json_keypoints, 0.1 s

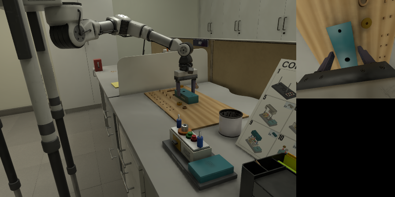R 765 39 47, 0 0 -100, -100 0 0, 74. Base. Camera 263 -887 382, 28 90 -32, 94 -32 -7
{"arm": {"points": [765.1, 39.0, 167.2, 812.1, 39.3, 47.2, 718.1, 38.9, 47.1]}, "base": [0.0, 0.0, 0.000]}

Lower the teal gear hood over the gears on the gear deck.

{"arm": {"points": [764.9, 39.3, 163.2, 812.2, 39.6, 43.3, 718.2, 38.9, 43.1]}, "base": [-0.1, 0.1, 0.000]}
